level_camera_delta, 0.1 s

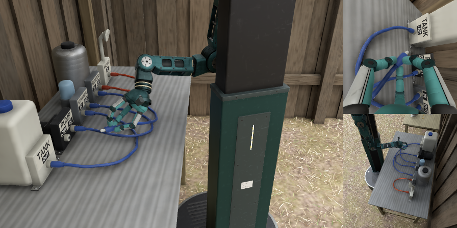R -216 583 960, -69 60 -41, -70 -41 58, 16, tips 0 -16 151, 13 8 150, -15 8 151. Base. Camera 686, -1 49 87, 100 3 0

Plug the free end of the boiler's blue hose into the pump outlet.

R481506505500520501485t500507497i501497500m507491495 B500500500
